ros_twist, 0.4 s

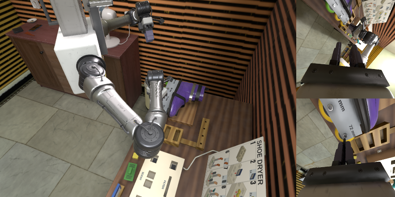R 335 -244 162, 8 7 -99, 63 -77 0, 5. L 368 39 374, 4 -70 -71, 4 -71 70, 24. Base. Camera 150 -894 878, 14 68 -72, 97 -23 -3

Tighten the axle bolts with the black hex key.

right_twist: {linear: {x: -0.001, y: 0.000, z: -0.008}, angular: {x: 0.00, y: 0.00, z: 0.01}}
right_gripper: {position: 0.000}
left_twist: {linear: {x: 0.000, y: 0.000, z: 0.000}, angular: {x: 0.00, y: 0.00, z: 0.00}}
left_gripper: {position: 0.024}
cmd_vel: {linear: {x: 0.000, y: 0.000}, angular: {z: 0.000}}
